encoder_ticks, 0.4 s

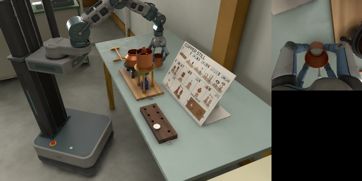R joints -1 -37 53 75 0 52 -120, 600 302 808, 0 0 -100, -93 36 0, 65, tips 0 -42 157, 41 0 157, 0 42 157, -42 0 157. Torso joints 579. Base. Camera 889 -1000 1534, -27 75 -60, 95 30 -4
2033,1623,2651,2907,2050,2635,678,65,0,-42,157,41,0,157,0,42,157,-42,0,157,579,0,0,2048

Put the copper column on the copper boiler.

2059,1592,2492,2941,2052,2758,683,50,0,-28,153,18,0,149,0,17,149,-17,0,149,579,0,0,2048
